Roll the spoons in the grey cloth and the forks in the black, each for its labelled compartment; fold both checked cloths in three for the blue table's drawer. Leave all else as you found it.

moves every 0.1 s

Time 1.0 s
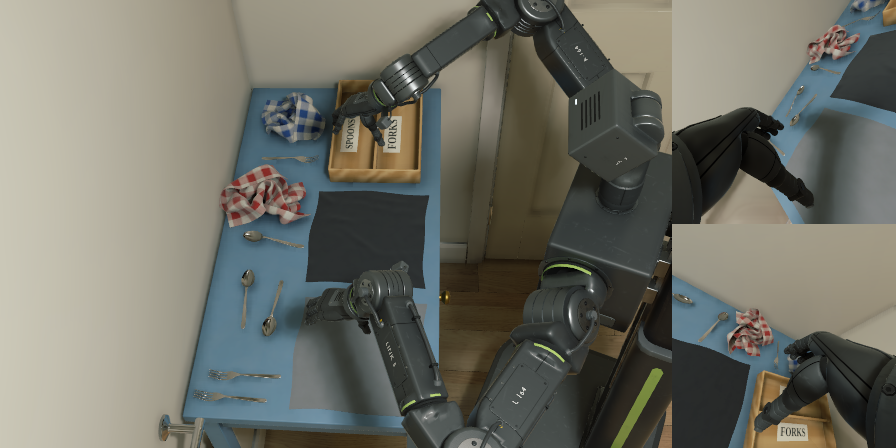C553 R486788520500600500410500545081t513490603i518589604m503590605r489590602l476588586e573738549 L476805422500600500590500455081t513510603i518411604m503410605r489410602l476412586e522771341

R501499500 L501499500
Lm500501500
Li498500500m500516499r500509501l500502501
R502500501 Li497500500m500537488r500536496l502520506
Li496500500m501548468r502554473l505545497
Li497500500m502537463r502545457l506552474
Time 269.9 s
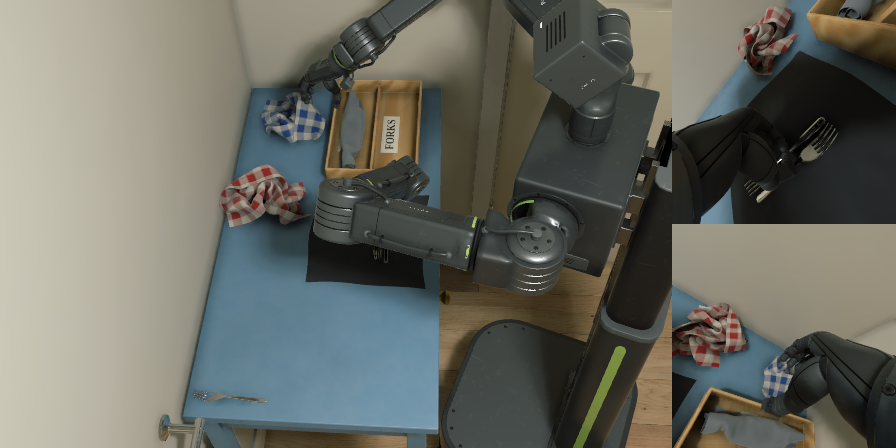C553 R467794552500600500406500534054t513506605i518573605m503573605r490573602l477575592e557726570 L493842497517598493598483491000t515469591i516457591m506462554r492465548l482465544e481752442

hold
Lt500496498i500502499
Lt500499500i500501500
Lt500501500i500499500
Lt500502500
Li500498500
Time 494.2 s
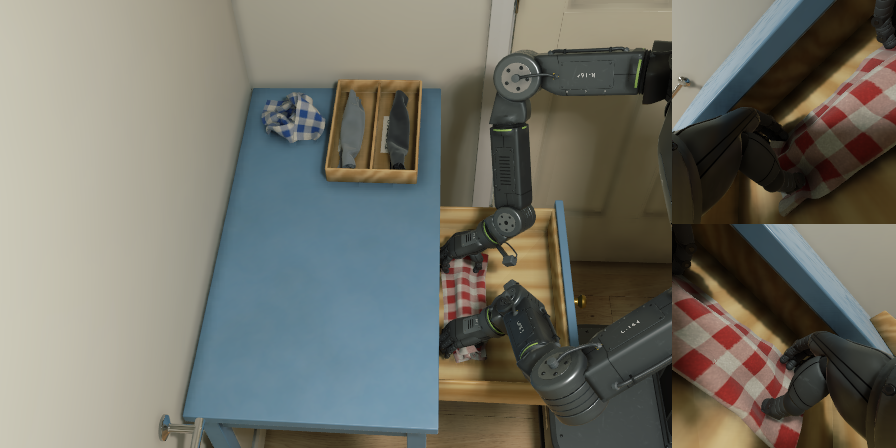C553 R539869489497600500400497509051t513505604i517569605m503568605r489568602l477570592e568766532 L535869442497600500600503492049t513493604i518431605m503432605r489432602l476429592e566784377

Rl500503500 Lm500497500r500497500l501498500
Rt500495500i500503500m500504500r500505500l501502500 L501501500t501506500i500497500m500497500r500496500l501497500
Rm500503500 Li500497500m500497500l500497500
Rl501501500 Lt500505500l500498500
R502500501t500498500l500501500 L501499500t500503501m500498500r500499500
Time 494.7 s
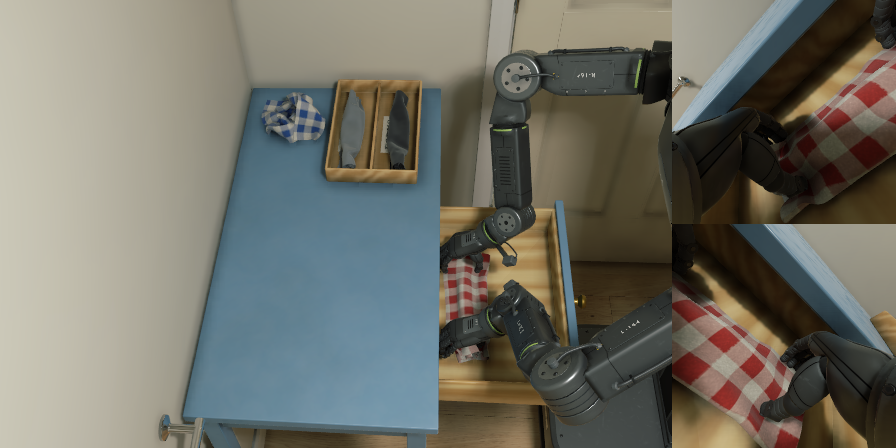C553 R539869489497600500400497509058t513502604i517572605m503573605r489573602l477574592e568766532 L535869442497600500600503492057t513497604i518428605m503428605r489427602l477425592e566784377

R502497501t500499500l500502500e502501505 L501496500
R502493501t501500501e503500508 L501492500t500501501
R503489500t500505501i500498500m500499500r500495500l500496500e504499511 L502488500t500499500i500501500m500501500r500501500l500502500
R506485499t500513500i500494500m500497500r500493500l500493500e506500515 L506484500t500497500
R511483499t500514500i500494500e508500519 L511482499i500503500m500503500r500502500l500502500
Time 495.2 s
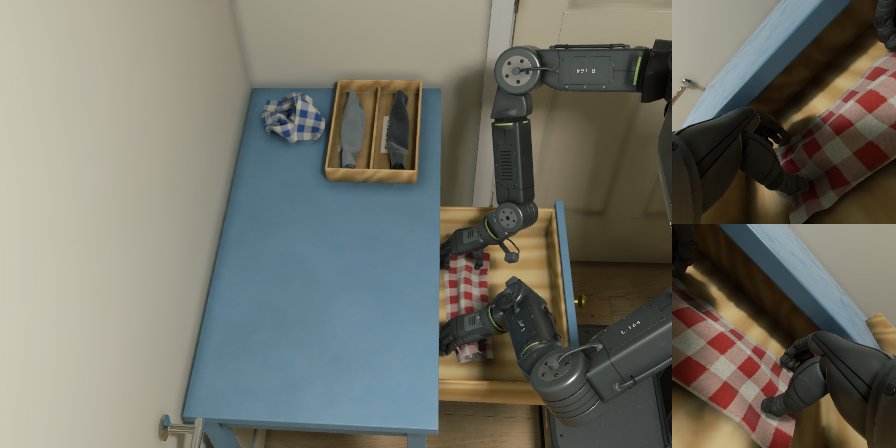C553 R540865489497600500400497509049t513509605i517569605m503571605r489569603l477569592e569765536 L536865442496600500600504492057t513497605i518428605m503428605r489428602l477427592e566782375

R515480499t500498500i501500500r500501500l500502500e510501522 L515480499t500496499l500501500
R516477499t500499500i500501500m500498500r500501500l500502500e510499521 L516477499i500503500m500503500r500503500l500502500e498488493
R513471499i500501500e507490518 L513471499t500496500e497485492
R509464499500500499500t500501499i500498500m500497500r500498500l500498500e504480514 L510464499500500499500t500497500i500502500r500503500l500503500e496480491
R506457499500500498500i500499500m500499500 L506457499500500498500t500491500i500505500m500503500e496477490
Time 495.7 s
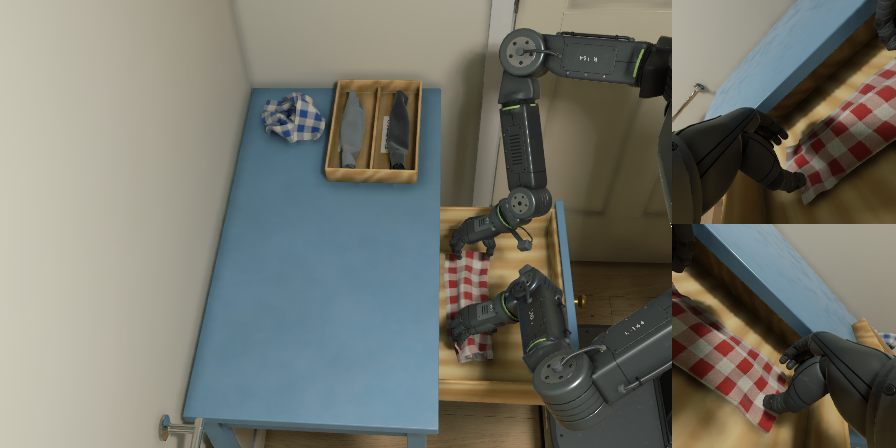C553 R545853489497600500400497509046t513510605i518568605m503568605r489568603l477570592e573763544 L541853442497600501600503492048t513492604i518432605m503431605r489431602l477430592e565777372

R505453499500500497500t500505500i500496500m500498500r500497500l500497500 L505454499499500497500t500495500i500503500m500504500r500503500l500503500e495473490
R504458500t500502500i500498500m500498500l500499500 L504458500t500496500m500501500e496476492
R503467500500500498500t500505500i500498500l500499500 L503467500499500498500t500491499i500505500m500503500e497481495
R502480500t500511498i500494499m500496499 L502480501t500498500i500501500m500501500
Rt500501500i501500500m500499500 L501491500500500499500t499501500i500499500m500501500
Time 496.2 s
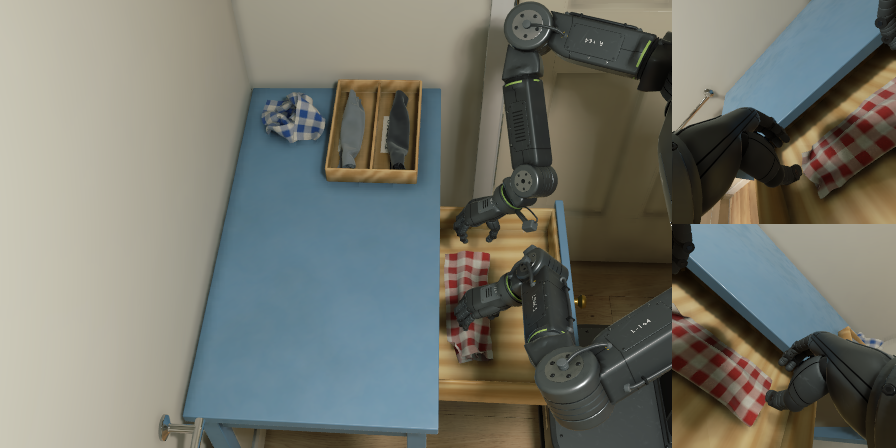C553 R546839489500600500400500509033t513518604i517563605m503565605r489566603l477568592e574751548 L542839441499600500600501492035t513483604i518437605m503435605r489434603l477433592e564768368

Ri500501500
hold
L501499500
hold
R503505500500501501500t500502500i500499500m500499500r500498500l500497500 L503504501t500499500i500501500r500503500l500502500
R506514501500504502500t500508499i500496500m500498500 L506514501500500502500t501493500i500504500m500502500
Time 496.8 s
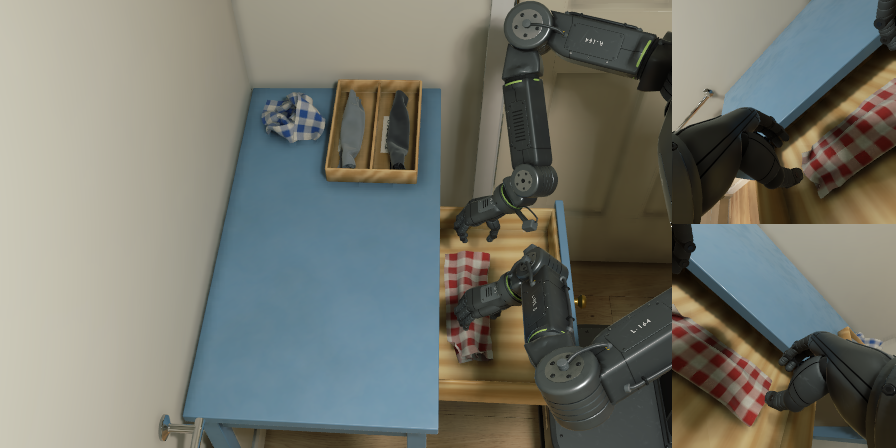C553 R546839489499600500400499509037t513515604i518565605m503565605r489565603l477567592e574751548 L542839442500600500600500492039t512486604i518435605m503435605r489435603l477433592e564768368

R512528502500507503500t500504500m500496500r500496500l500497500 L510529502500500504500t500495500m500504500r500504500l500504500
R517542503501511505500t500504500m500498500l500497500 L515543503500500506500t500498500i500501500m500501500e504531512
R519550503501512506500t500499500m500498500l500499500 L517550504501500506500t500494499i500503500m500503500r500504500l500505500e506535515
R518551502501511506500t500501500i500499500r500496500l500496500e492538472 L517550504501500505500t500498500i500504500m500504500e507534515
R514543502501508504500t500507498i500496499m500497499e489522467 L513542503501500504500e507528512
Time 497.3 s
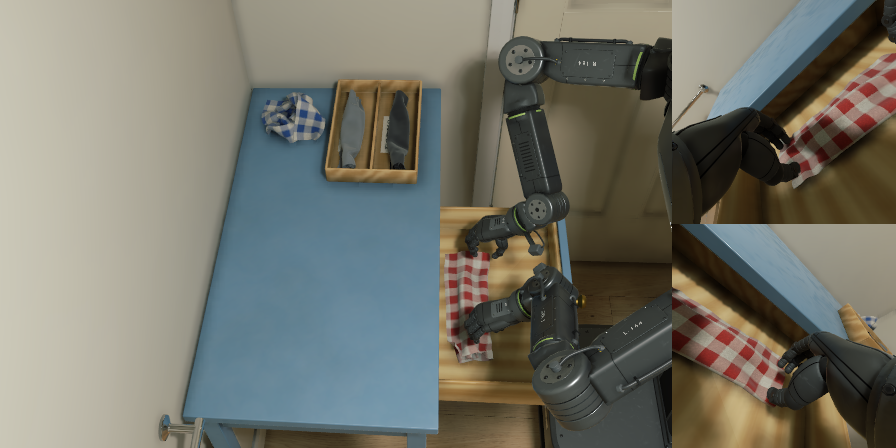C553 R552857490493600502403493524029t513519604i517561605m503561605r489560603l477562592e573766543 L547857443493600501599507492027t513479604i518440605m503440605r489440603l477439592e566780373

R508532501t500499500i500499500m500499500e488509469 L508532501t500498500i500501500m500501500
R504523500t500504500i500497500m500498500e491505475 L504523500t500491498i500503499m500502499r500501500
R501518500t500498501i500500501e494504481 L502519500t500499500i500500501m500501500
R501515500t500503500i500499500e495503484 L502516500t500495499i500504500m500503500
R501513500t501510498i500495499m500497499r500498500l500497500e496503486 L501513500t500505502i500499501m500500501
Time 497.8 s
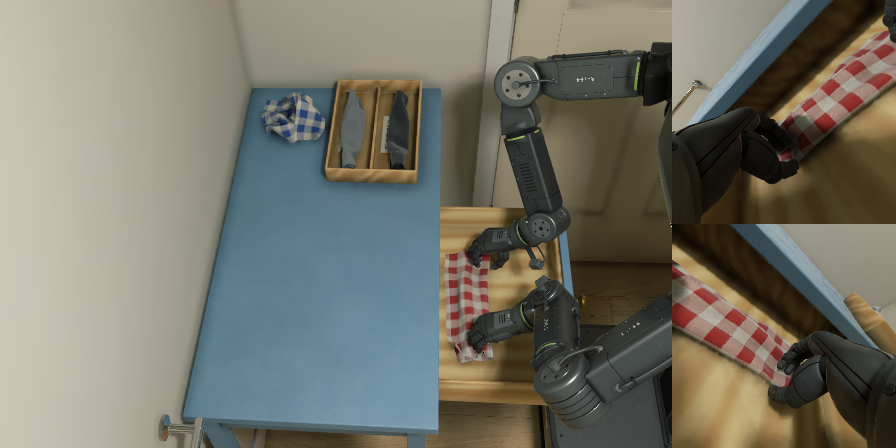C553 R554867490492600502404492526024t513523604i517558605m503559605r489558603l477561592e569770532 L549867443491600501599509492020t513475603i518443605m503443605r489441602l477440592e568786376

R501510500t500499500i500499500m500499500r500500499l500499500e498504490 L501510500t500504501
R501507500i500501500e499504493 L501508500
R501504500r500501500l500501500e500503497 L501505500
R501503500t499496501m500501501e500502498
Rt499495501e500502499
Lt500503501
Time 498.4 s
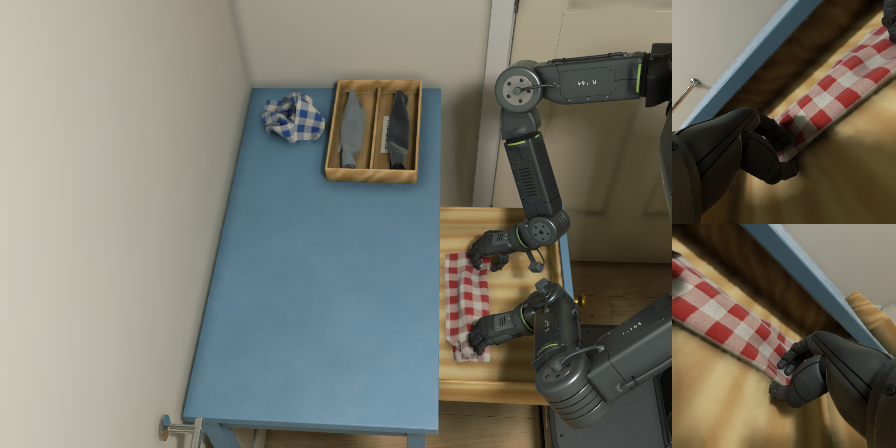C553 R554869490491600503404491526021t513524604i517558605m503557605r489558602l477560592e568770529 L549869443491600501599509492023t512477604i518442606m503442605r489442602l477440592e568788377

Rt499494501 Lt500504501r500499499
Rt499493501m500502501
Rt499497501i500498500m500499501r500498500l500499500 Lt500501501i500502500m500502500r500501500l500502500
Rt500500501i500499500m500501501r500495500l500495500 Lt501497499i500504499m500502499r500506501l500507500
Rt500506499i500497499m500499500 Lt501491498i500507499m500503499
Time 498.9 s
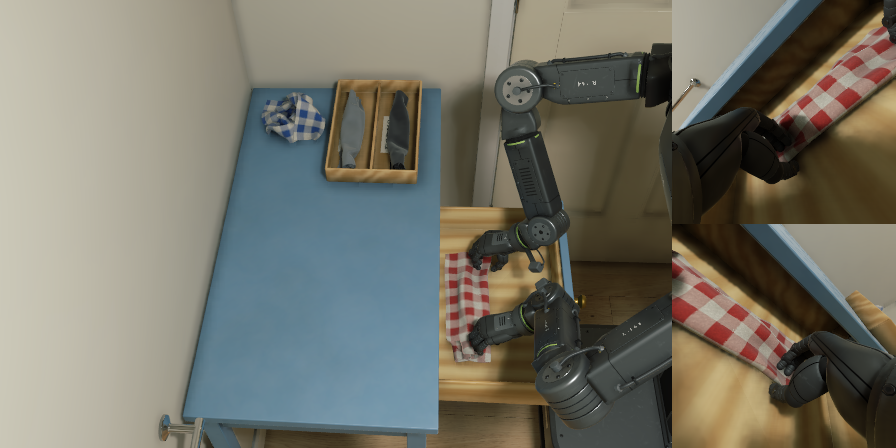C553 R554869490492600503404491526020t513524604i517557605m503557605r489556602l477557592e568770529 L549869443491600501599509492021t512477604i518444605m503443605r489444602l477444592e568788377

Rt501513496i500493498m500497499r500496500 Lt500500501i500501500m500501500r500501500l501500500
Rt501512497i500494499l500498500 Li500500501m500502500r500499500l500499500
Rt501510497i500495499m500496500 Lt500502501i500500501m500500501r500503500l500502500
Rt501508497i500495499r500499500l500499500 Lt501495499i500505499m500502500r500506500l500505500
Ri500494499m500496500r500498500l500498500 Lt501488497i500509498m500504499l500506500
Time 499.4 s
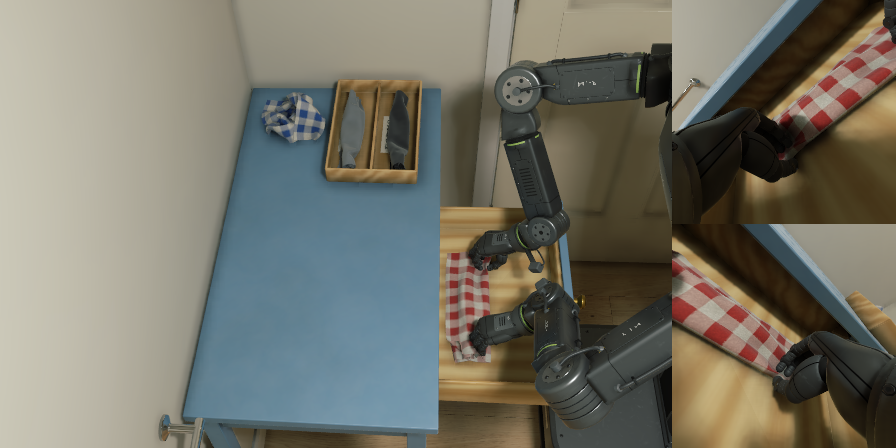C553 R553869490491600503404491526007t514534601i518552604m503555604r489552602l477554592e568770529 L549869443492600501599508492015t513474604i518448605m503445605r489449602l477447592e568788377

Rt500508498 Lr500504500
Rt500507498m500495500 Lt501487496i500507498m500504499
Rt500507498i500495499r500499500l500499500 Lt501490496i500506498m500504499r500502500l500502500
Rt500508497i500494498m501495499r500498500l500498500 Lt501491496i499506498m500504499r500502500l500502500
Ll500502500
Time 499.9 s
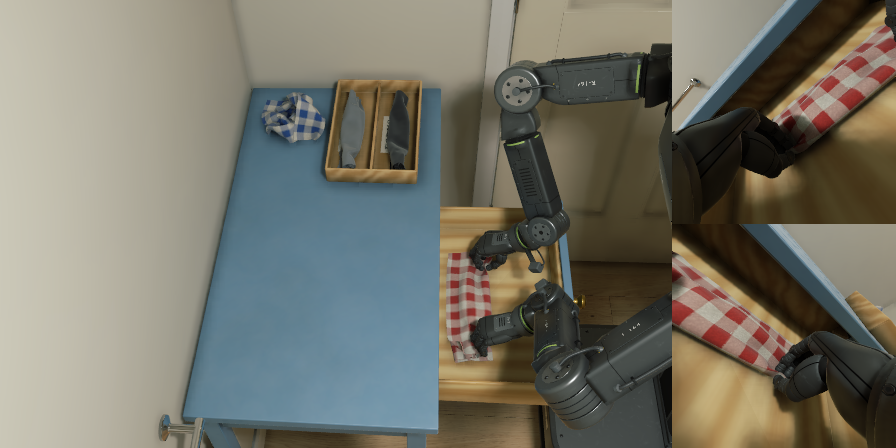C553 R553869490491600503404491526004t514535602i518550604m503554604r489550602l476551592e568770529 L549869443491600501599509492000t514464601i517453604m503451604r489453602l477451592e568788377

Rt500508497m500495499r500498500l500498500 Lt500492497i499507498r500502500l500502500
Rm500495499
Lm500503500
Lt501491497i500507498r500501500l500501500
hold
Ri499496499 Lt501490497i500508498m500503499r500502500l500502500
Rm500495499 Lt501490496i500508497m500504499
Lt501489496
Rt501509497i500495499 Li500509497r500501500l501501500
Rr500499500l500499500
Rm501494499 Li499509497
Ri500495498r500498500 Lt501488495m501504498r500501500l500501500
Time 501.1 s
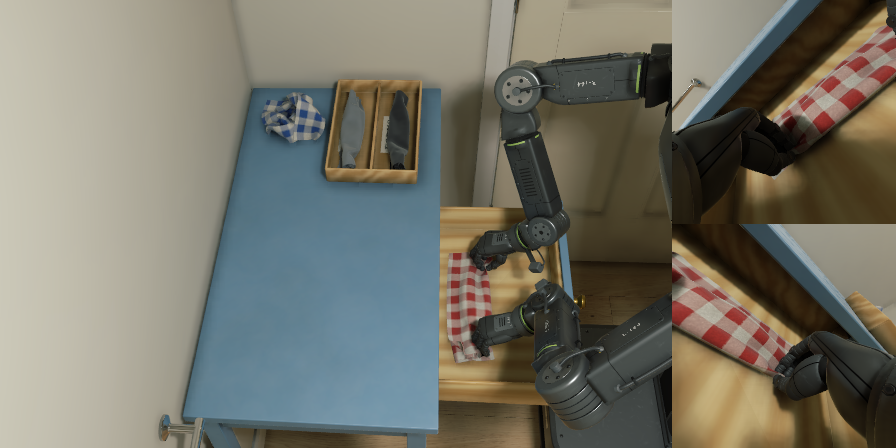C553 R553869490491600503404491526003t514536602i517549604m503553605r489548602l476549592e568770529 L549869443491600501599509492000t514465603i518453605m503453605r489457603l477456592e568788377

Rt501510496i500494498l501499500 Li499509497
Rm500494499
hold
Rt500510496
Rm500494498l500499500
hold
R502502501 L501501500
R501499501 L501498500
R501495501 L500493500
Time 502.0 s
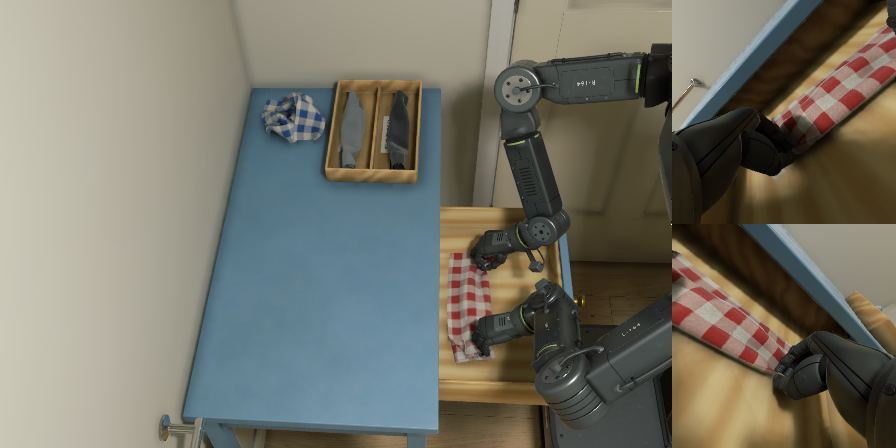C553 R554869490492600503404491526000t514537602i518548604m503550604r489546602l477547592e568770529 L549869443491600501599509492000t514465603i518454605m504453604r489458603l477456592e568788377

R500489501 L500487500i499510496
R499482500i499494498m500496499r500499500 L499481500m500504499
R497477500499499500500t500510496 L498477500500500499500
R496473500499499499500i499493498l500499500 L496473501e493482495
R493470501499498498500 L494470501500501497500r500501500l500501500
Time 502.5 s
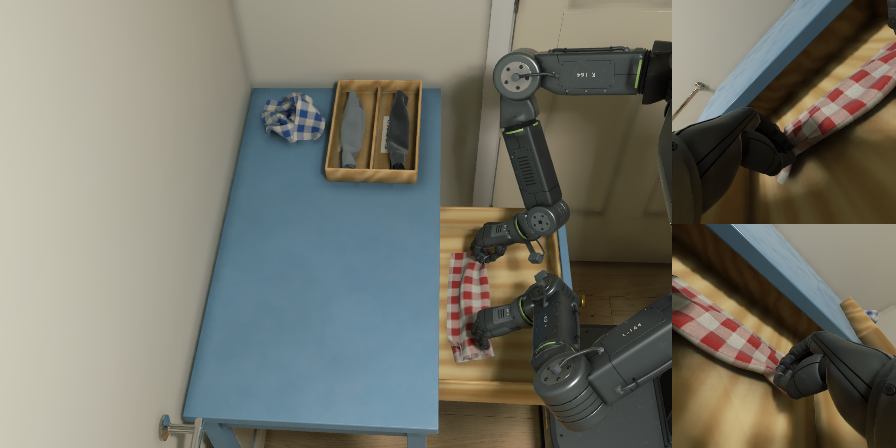C553 R552860490492600502404492525000t514537602i517549604m503547604r489545602l477547592e568764532 L548860443492600501599508492000t514465603i517454605m504453605r489458603l477456592e567784374

R492467501499498497500r500499500 L492467501499500497500
R491465501499498496500i500492497m501497499l500499500 L492466501499500496500
R491464501500497497500t501511495 L491464501499500497500
R491463501500497497500 L491463501500500497500e494476494
R491462501500497497500e508469517 L490461501500500497500e493472495
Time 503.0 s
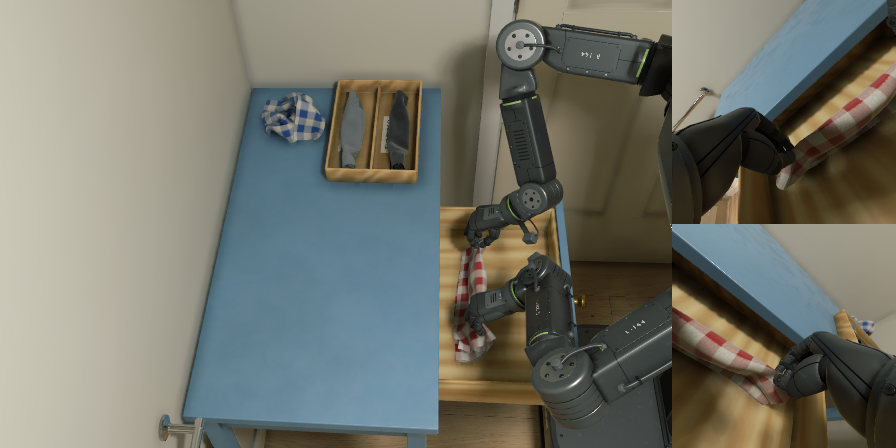C553 R548846490497600501402497522000t514537602i517548604m504547604r489545602l477546592e568750536 L544846443497600500600503492000t514465603i517454605m504453605r489459603l477457592e564775371

R490461501499497497500e511473521 L490460502e491466498
R491464501499497498500e513480524 L491463502500500498500e490462501
R493470501499497499500e511486520 L493470501e491466503
R496479501500498499500e509492514 L496480500499500498500e495476503
R498488500 L498489500499500499500e497487501
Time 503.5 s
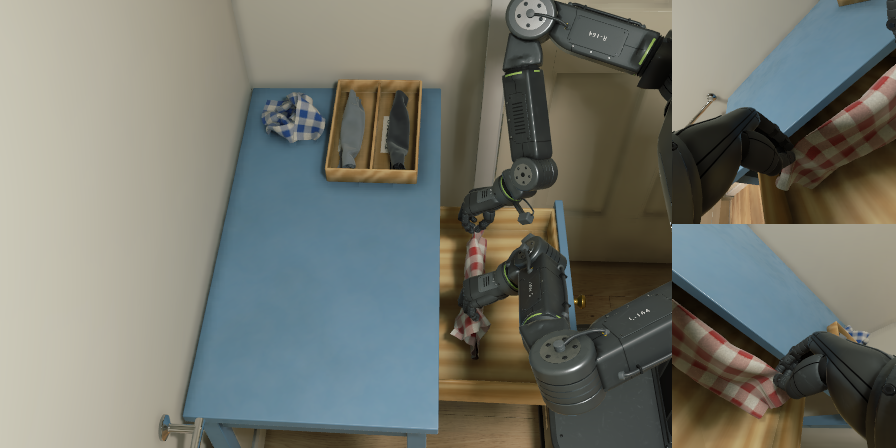C553 R545833491500600500402500518000t514537602i517548604m504547604r489545602l477546592e572741544 L541833444500600500600500492000t514465603i517454605m504453605r489459603l477457592e561761371

hold
hold
hold
hold
hold
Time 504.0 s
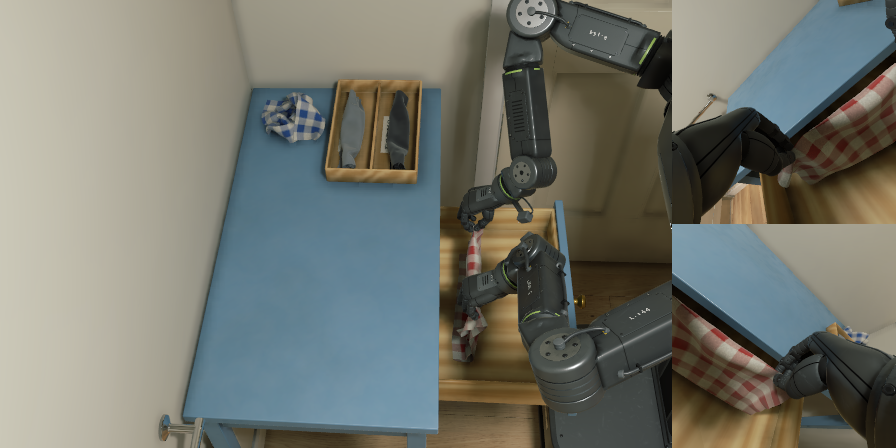C553 R545832491500600500402500518000t514537602i517548604m504547604r489544602l477546592e573741545 L540832444500600500600500492000t514465603i517454605m504453605r489459603l477457592e561760371

hold
R501500500 L501500500
hold
hold
hold
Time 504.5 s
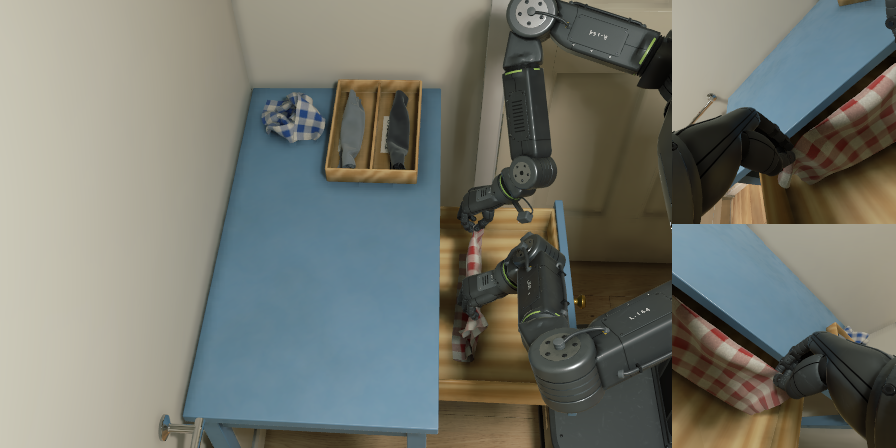C553 R545832491500600500402500518000t514537602i517548604m504547604r489545602l477546592e573741545 L540832444500600500600500492000t514465603i517454605m504453605r489459603l477457592e561760371

hold
hold
hold
hold
hold
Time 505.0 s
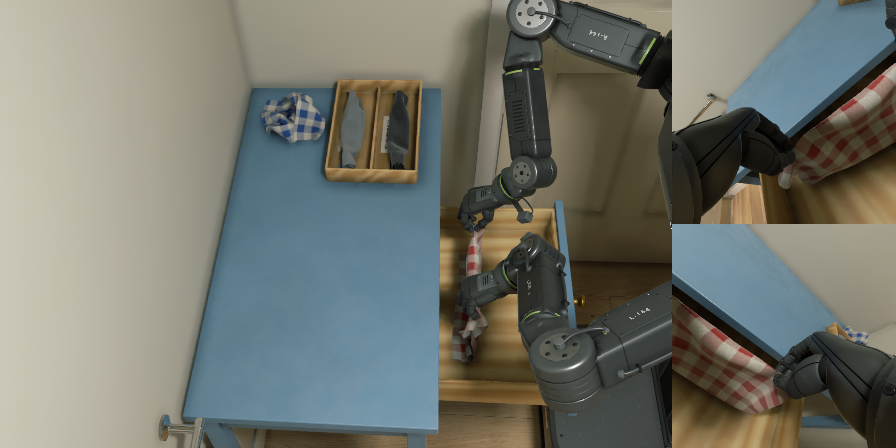C553 R545832491500600500402500518000t514537602i517548604m504547604r489545602l477546592e573741545 L540832444500600500600500492000t514465603i517454605m504453605r489459603l477457592e561760371

hold
hold
hold
R501494500500499500500 L501494500e499494501
R500486500 L500487500e498485500
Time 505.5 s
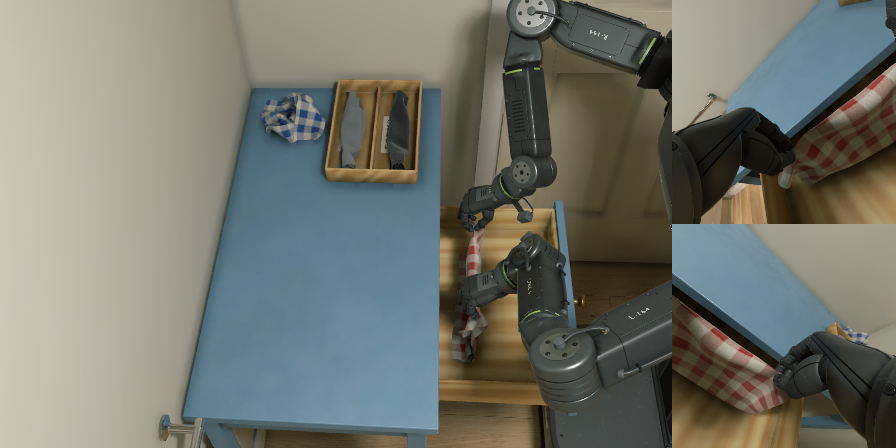C553 R545832491500600500401500517000t514537602i517548604m504547604r489544602l477546592e573740545 L540832444500600500600500492000t514465603i517454605m504453605r489459603l477457592e561760371

R499474500 L499474500e496468503
R498463500500499500500 L499463500
R497453500500499500500 L498452500e500447502
R497446500500498500500 L498445500e504441502
R496441499 L496441500t501487495e508440501
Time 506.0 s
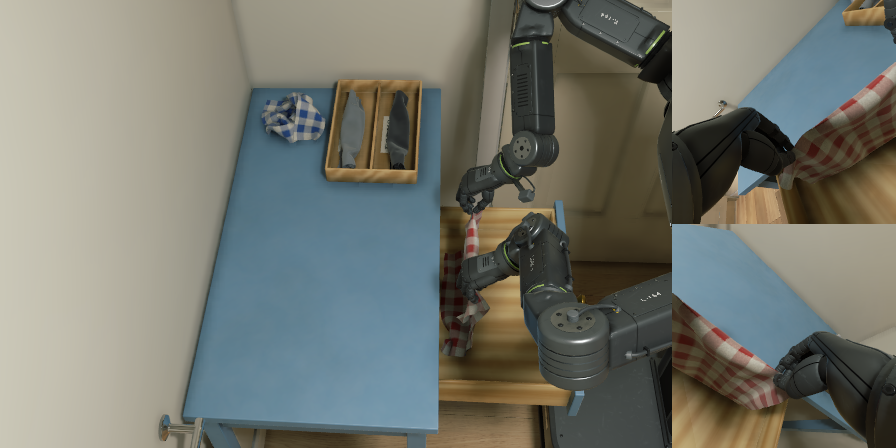C553 R543814491500600500401500515000t514537602i517548604m504547604r489544602l477546592e578729548 L539815444500600500600500492000t514465603i517454605m504453605r489459603l477457592e560743372

R496441500500498500500 L496441500e513442499
R495444499 L495443500e515451497
R494448499 L495447500m500504498e515460496
R492453499 L494453500500500500500e514472494
R490457500500500501500 L491457499500500501500e513477494
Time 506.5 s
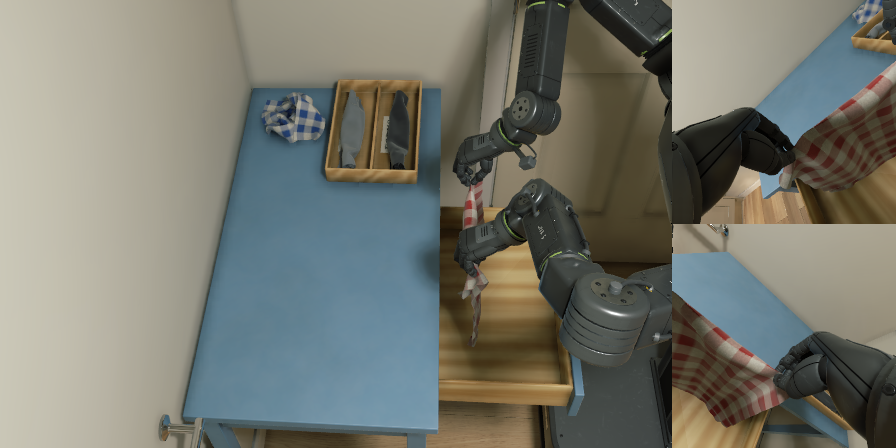C553 R541792490500600500401500514000t514537602i517548604m504547604r489544602l477546592e587715551 L537792444500600500600500492000t514465603i517453605m504453605r489459603l477457592e566723371

R488459500501500502500 L488459500500500502500
R485459500501500503500 L485459500500500503500e512478498
R482460500501500505500 L482460500500500504500e513475501
R479462500501500506500 L479462500501500506500e512478502
R477466500501500506500 L477465500501500507500
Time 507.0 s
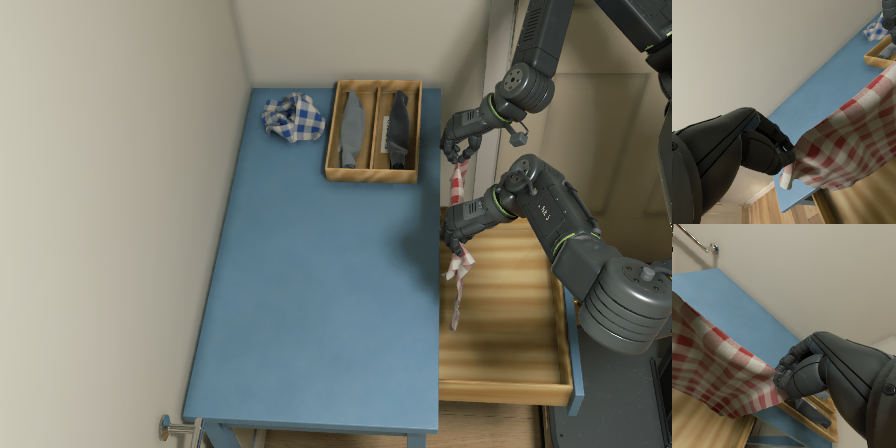C553 R533776491494600501401494514000t514537602i517548604m504547604r489544602l477546592e592708551 L529776444494600501599506491000t514465603i517453605m504453605r489459603l477457592e572714370

R476470500501500506500 L476470501501500507500
R474476501501500506500 L474476500500500506500
R473482501501500507500 L472483501500500506500
R469489502501500507500 L469489501500500507500
R465494502501500508500 L465494502501500508500
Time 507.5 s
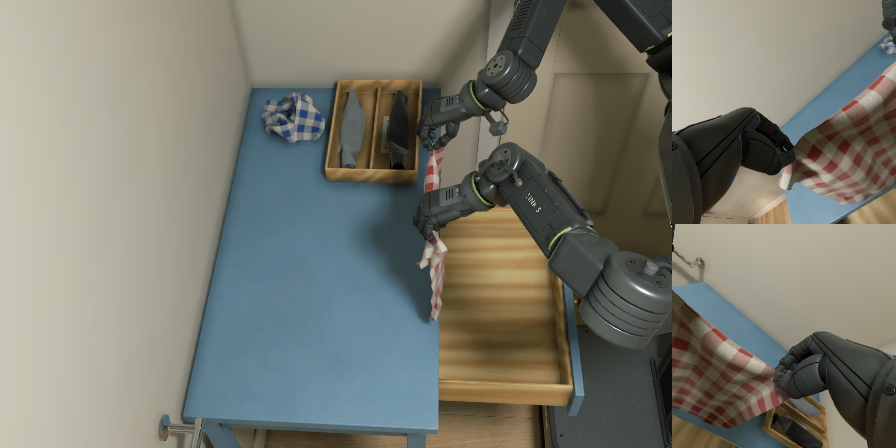C553 R521767491486599502402486514000t514537602i517548604m504547604r489544602l477546592e591707548 L517767444486599501599514491000t514465603i517453605m504453605r489459603l477457592e572712371

R458497502501500508500e485506488 L459497502501500508500
R453498502501500509500e482508485 L453498502501500509500
R448498503501500509500e480511483 L447498503501500509500
R445499504501500510500e478514482 L445498503501500510500
R444499504501500510500 L444499503501500510500
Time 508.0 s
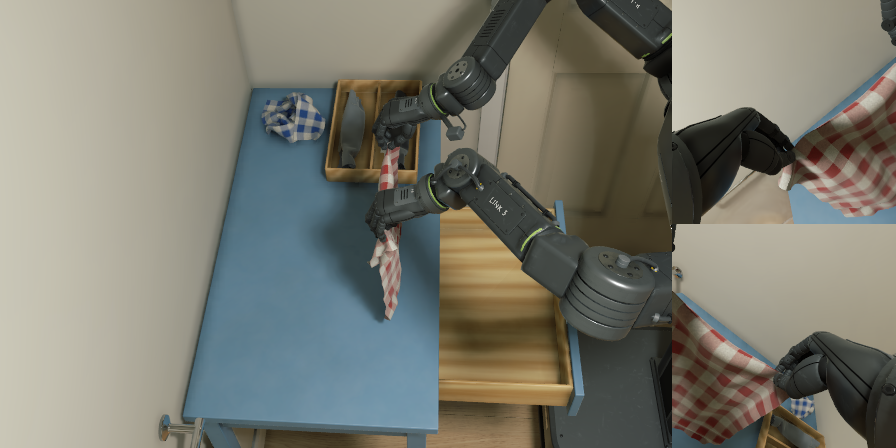C553 R499766492474597504404474514000t514537602i517548604m504547604r489544602l477546592e584710542 L495767445474597502596526492000t514465603i517454605m504453605r489459603l477457592e567716376

R446499504501500510500 L446499503501500510500
R451499503501500509500 L451499503501500509500
R458499503501500508500 L458499503501500508500
R469499502501500506500 L469499502501500507500
R479499502501500505500 L479499501
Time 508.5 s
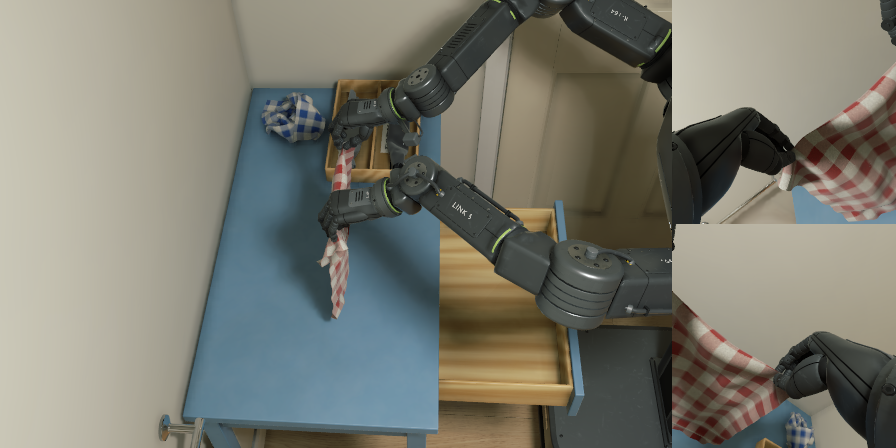C553 R480766493465594505407465513000t514537602i517548604m504547604r489544602l477546592e576716535 L476766447464593503593536492000t514465603i517454605m504453605r489459603l477457592e561722384

R489499501 L489499500
hold
hold
L501500501500500501500
hold
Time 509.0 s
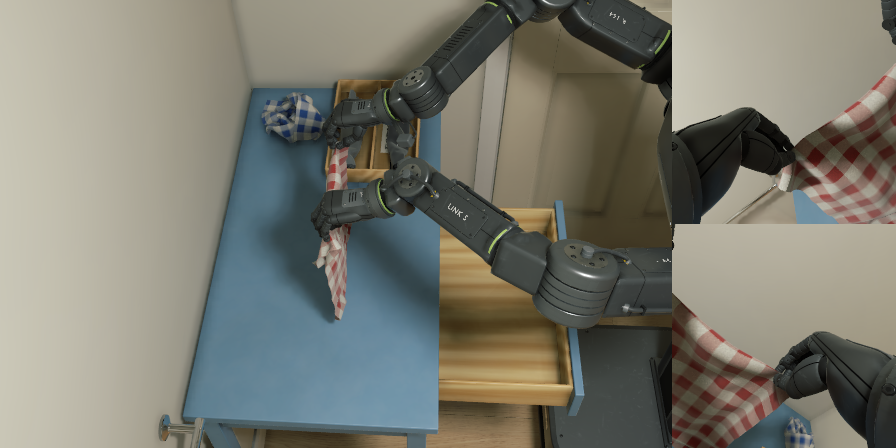C553 R478766493463593506408463513000t514537602i517548604m504547604r489544602l477546592e575718534 L474766447463593503592537492000t514465603i517454605m504453605r489459603l477457592e560724385

hold
hold
hold
L502499499
hold
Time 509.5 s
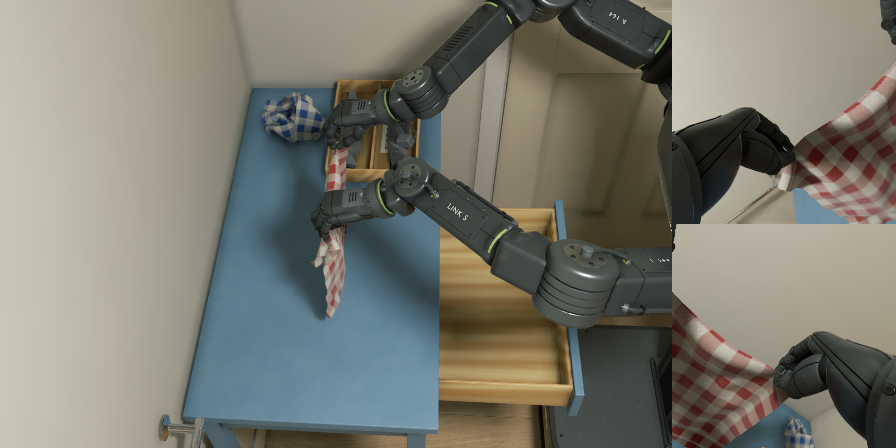C553 R478766493463593506408463513000t514537602i517548604m504547604r489544602l477546592e575718534 L473766447463593503592538492000t514465603i517454605m504453605r489459603l477457592e560724385

B505500500
B514500500
B525500500
B535501500
B543501500
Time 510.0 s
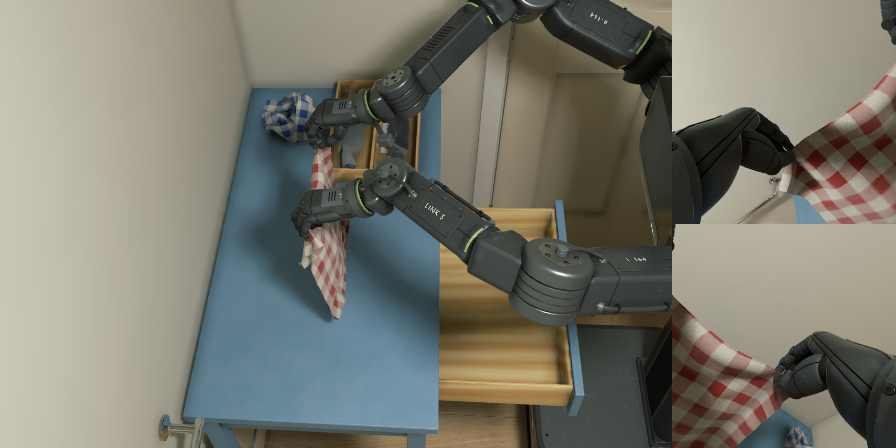C553 R467766494463593506408463513000t514537602i517548604m504547604r489544602l477546592e566718534 L463766448463593503592538492000t514465603i517454605m504453605r489459603l477457592e551724386

B547501500
B549500501
B547501501
B543501500
B536501500
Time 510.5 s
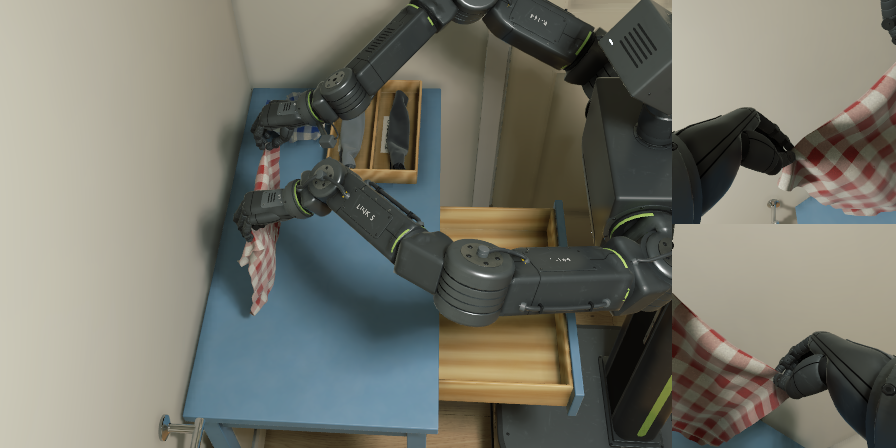C553 R443766496463593506408463513000t514537602i517548604m504547604r489544602l477546592e542718536 L438767449463593503592537492000t514465603i517454605m504453605r489459603l477457592e528724387

R503498499 B528500500
B517500500
hold
hold
hold
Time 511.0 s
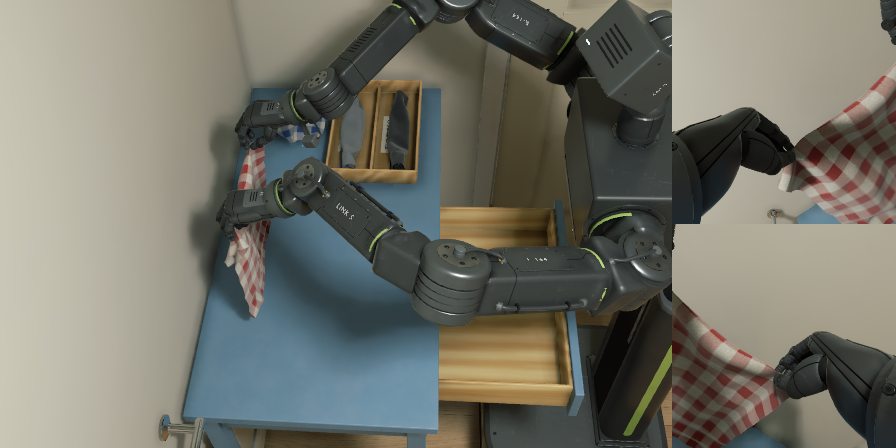C553 R437766496463593506408462513000t514537602i517548604m504547604r489544602l477546592e534717537 L433766449462593503592538492000t514465603i517454605m504453605r489459603l477457592e520723388

hold
hold
hold
hold
hold
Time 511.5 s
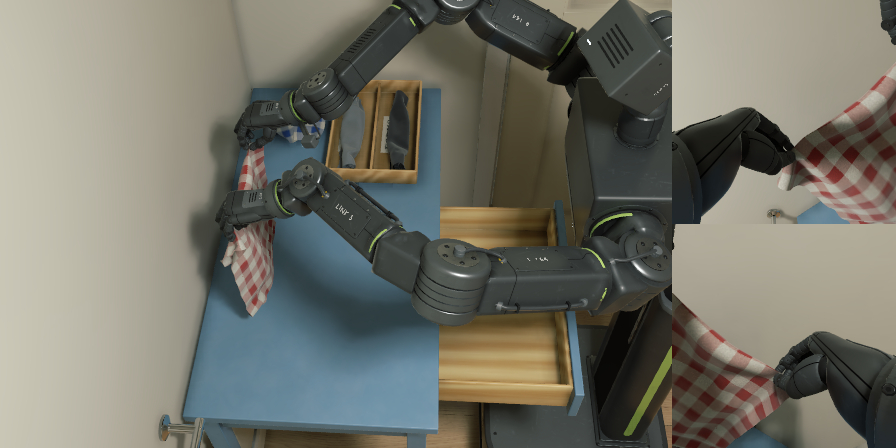C553 R437766496463593506408463513000t514537602i517548604m504547604r489544602l477546592e534718536 L433767450463593503592537492000t514465603i517454605m504453605r489459603l477457592e520724388

hold
hold
hold
hold
hold
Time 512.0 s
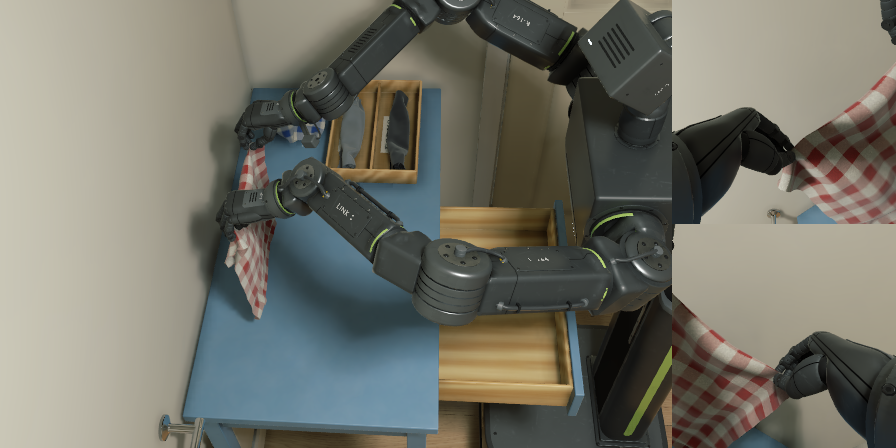C553 R437766496463593506408463513000t514537602i517548604m504547604r489544602l477546592e534718536 L433766449463593503592538492000t514465603i517454605m504453605r489459603l477457592e520724388

hold
hold
hold
hold
hold
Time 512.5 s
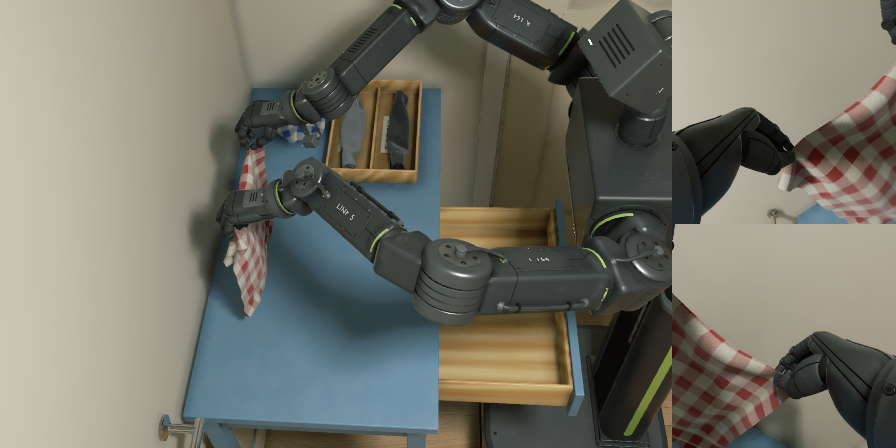C553 R437766496463593506408463513000t514537602i517548604m504547604r489544602l477546592e534718536 L433766449463593503592538492000t514465603i517454605m504453605r489459603l477457592e520724388

hold
hold
hold
hold
hold
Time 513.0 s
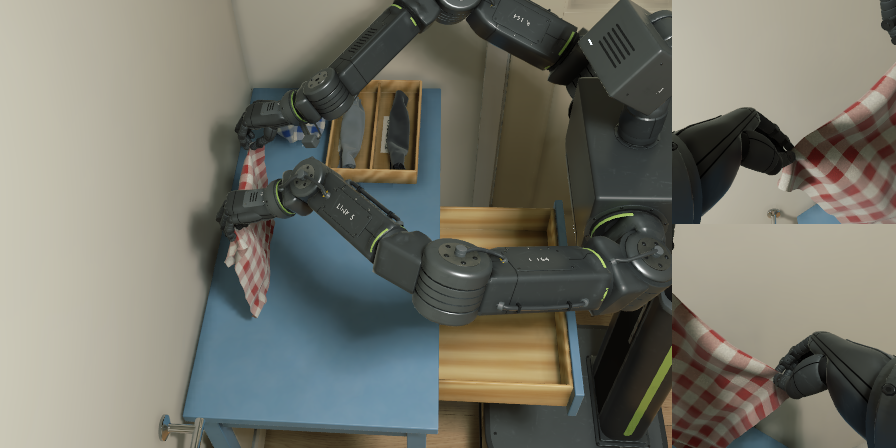C553 R437766496463593506408463513000t514537602i517548604m504547604r489544602l477546592e534718536 L433766449463593503592538492000t514465603i517454605m504453605r489459603l477457592e520724388

hold
hold
hold
hold
hold
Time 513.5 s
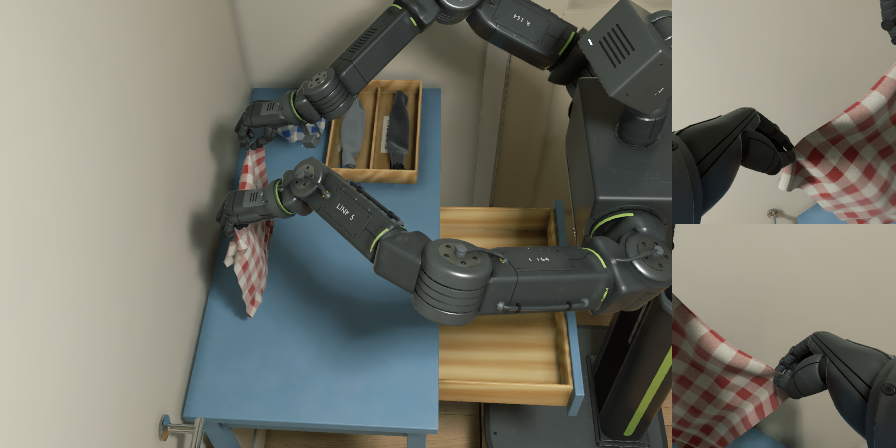C553 R437766496463593506408463513000t514537602i517548604m504547604r489544602l477546592e534718536 L433766449463593503592538492000t514465603i517454605m504453605r489459603l477457592e520724388

hold
hold
hold
hold
hold
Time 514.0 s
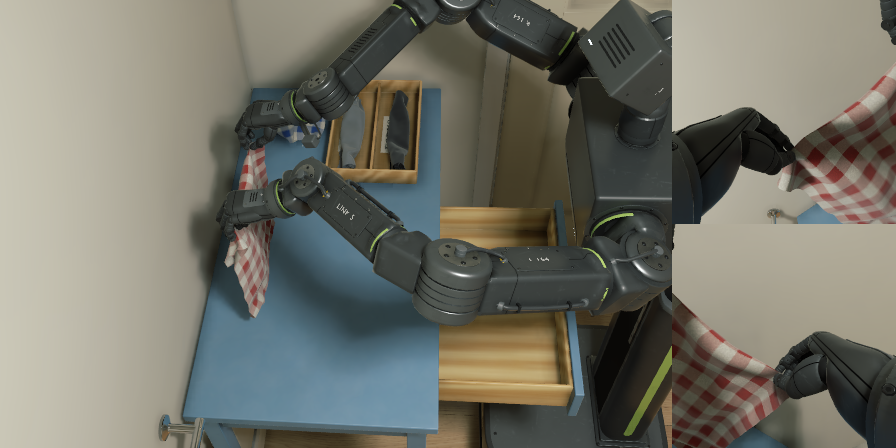C553 R437766496463593506408463513000t514537602i517548604m504547604r489544602l477546592e534718536 L433766449463593503592538492000t514465603i517454605m504453605r489459603l477457592e520724388

hold
hold
R504506500500501500500 L504506500
R507514500500503499500 L507514499500500499500
R511523501500504499500 L511523498
R514528501499505499500 L513527498500500498500
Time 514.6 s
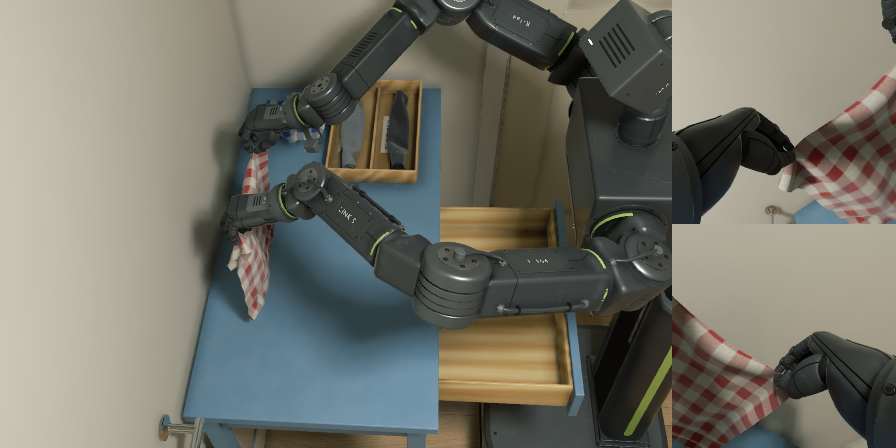C553 R439770496464593506408463515000t514537602i517548604m504547604r489544602l477546592e534719537 L435770449463593503593537492000t514465603i517454605m504453605r489459603l477457592e520725387

R517529500499503498500 L516527498500500498500
R519526499 L518526498500500498500
R521524498500500497500 L521523498500500498500e500506493
R523522498500500497500 L523522498500500497500e501504493
R525522498499500497500 L525522498500500497500e501503494
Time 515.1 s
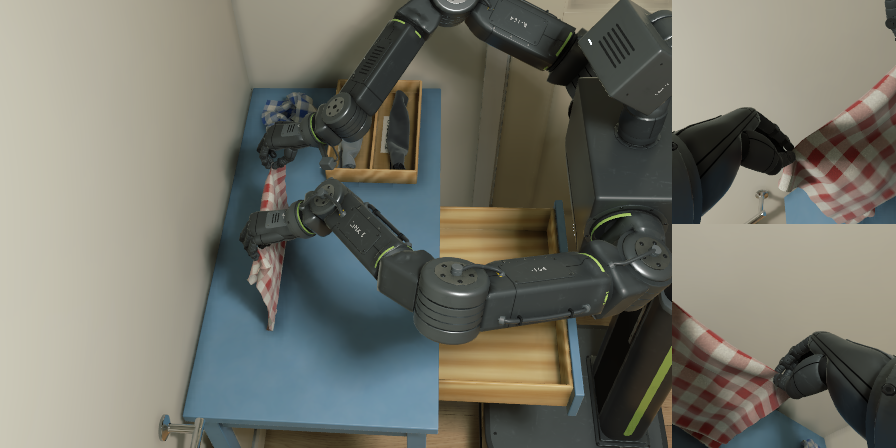C553 R446781496467594507408466518000t514537602i517548604m504547604r489544602l477546592e534721539 L442781448466594503594534492000t514465603i517454605m504453605r489459603l477457592e520728383

R525521498499500497500 L526522498499500496500
R526522498499500496500 L526522498499500496500
R525522498 L526522497499500496500
R525523498500500496500 L525523497500500496500
R525523498499500496500 L524523498500500497500
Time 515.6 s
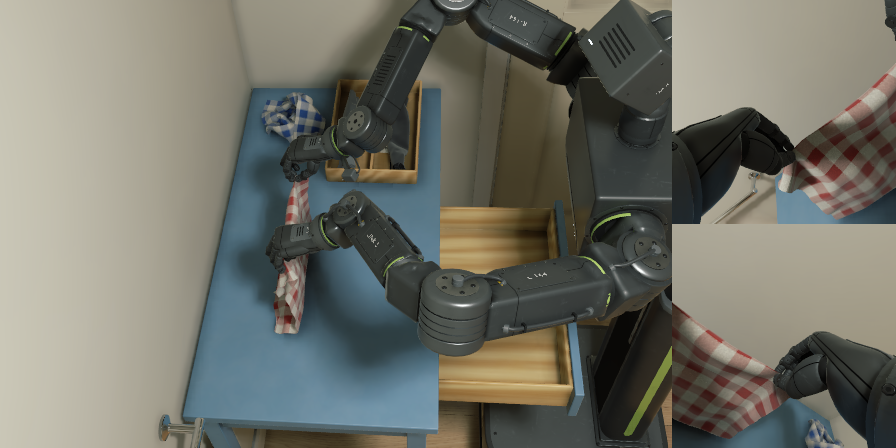C553 R456791495470595506406470518000t514537602i517548604m504547604r489544602l477546592e534724543 L452791448471596502595530492000t514465603i517454605m504453605r489459603l477457592e520731380

R525524498499500496500 L524523498500500496500
R524524498499500496500 L524524498
R524524498 L524524498499500496500e499508498
R524524498500500496500e497507500 L524524498499500496500e499508499
R524525498500500496500 L524525498500500496500e499507498
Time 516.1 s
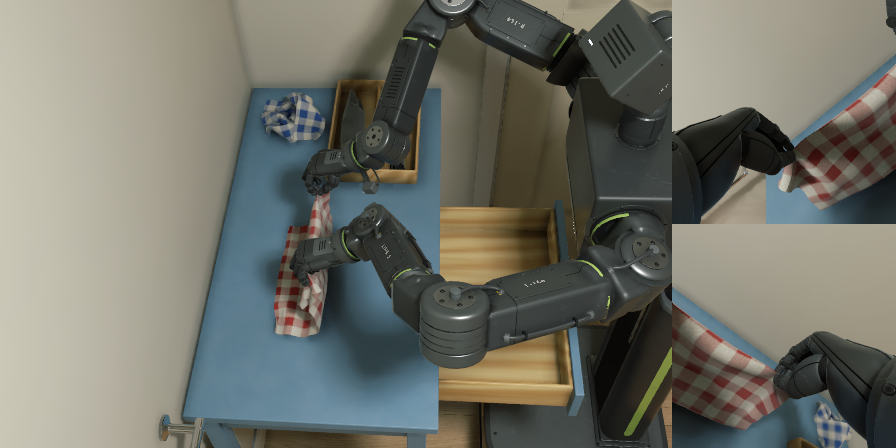C553 R466801494475597505405475518000t514537602i517548604m504547604r489544602l477546592e534727545 L462801447475597502597525492000t514465603i517454605m504453605r489459603l477457592e520735378

R524524498499500496500 L524525498500500496500e498512499
R524525498499500496500 L524525498500500496500e498513499
R525525498499500496500 L525525498499500496500e498513499
R525526498499500496500 L525526498499500496500e498513499
R525526498499500496500 L526526498500500496500e498513501
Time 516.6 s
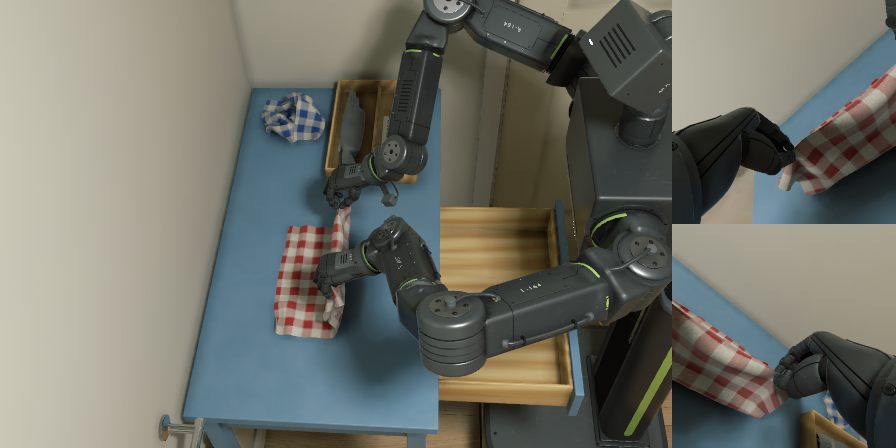C553 R476812493481598504404481519000t514537602i517548604m504547604r489544602l477546592e533731545 L472812446481598502598519492000t514465603i517454605m504453605r489459603l477457592e519740377

R525527498499500495500 L525527497500500495500
R525528498499500495500 L525527497500500495500
R526528498499500495500 L526528498499500495500
R526528497499500495500 L526528498499500495500
R527527497499500496500 L527527498499500495500
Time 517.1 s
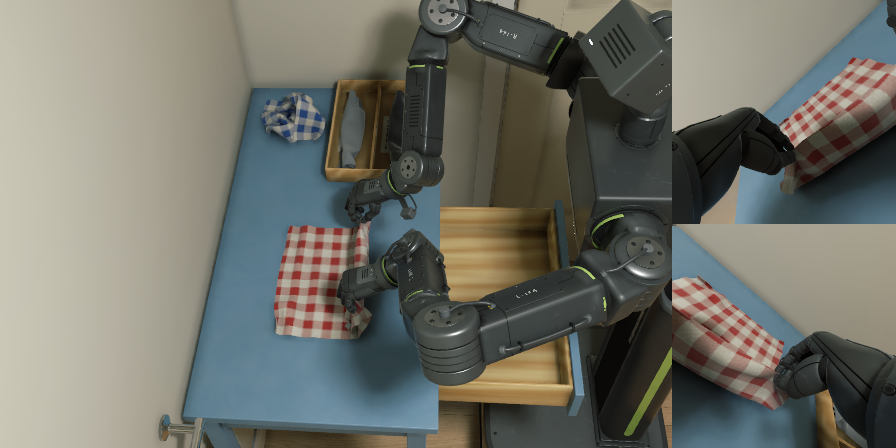C553 R487824492488599502403487519000t514537602i517548604m504547604r489544602l477546592e531738546 L483824445487599501599513492000t514465603i517454605m504453605r489459603l477457592e519746377

R528527498499500496500 L528527498500500495500e498517502
R531527498499500495500 L530527497500500495500e499516503
R533528497499500495500 L533528497500501495500e499516504
R531526497499500495500 L531526497500501495500e500517502
R526521497499500496500 L526521498499500496500
